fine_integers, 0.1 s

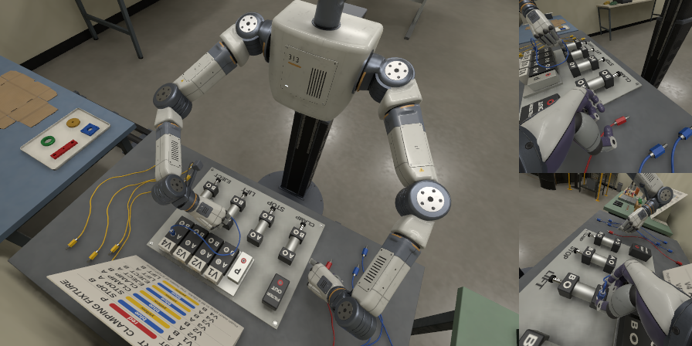R 518 -71 74, -34 1 -94, 3 100 0, 12, tips 15 27 125, 15 65 126, 7 44 74, -10 41 66, -22 40 59. L 501 307 42, -48 12 -87, 17 98 4, 17, tips 17 -25 107, 17 -69 108, 6 -44 74, -10 -40 66, -22 -40 59. Base. Camera 814 210 897, -51 -26 -82, -50 87 3
51844,-7135,7415,-391,-27935,-82,1208,1535,2736,12471,1518,6526,12614,655,4362,7433,-969,4050,6582,-2160,3955,5934,50108,30689,4198,-2142,-26150,-1184,1689,1743,-2454,10653,1721,-6921,10775,623,-4364,7402,-1010,-4012,6564,-2182,-3954,5924,0,0,0

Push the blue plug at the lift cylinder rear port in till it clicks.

51830,-7135,7399,-391,-27937,-72,440,1535,3179,12414,1618,5775,12558,647,4377,7375,-973,4049,6589,-2121,3953,5872,48591,30808,2863,-1696,-26137,-776,1699,1771,-2508,10609,1659,-6912,10775,624,-4361,7330,-1017,-3966,6525,-2090,-3978,5935,1,8,-4
